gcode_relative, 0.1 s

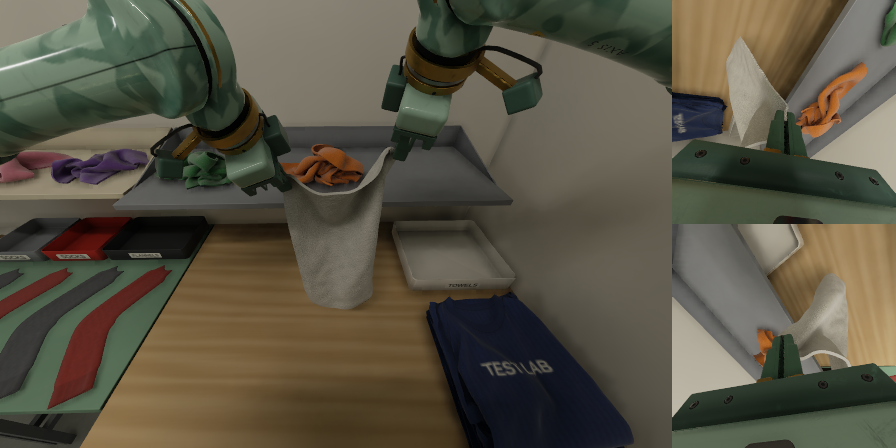R 473 -102 504, 50 0 -87, -83 30 -48, 3. L 462 87 453, 52 -20 -83, 84 27 46, 3. Base. Head 0 40. Camera 133 0 639, 76 0 -64, 0 -100 0

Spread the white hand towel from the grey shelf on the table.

T1 G91 G1 X-0.2 Y-0.1 Z-1.0 A-1.7 B0.0 C3.1 S2.1
T2 G91 G1 X-0.3 Y2.4 Z9.0 A3.4 B0.2 C-1.2 S0.0
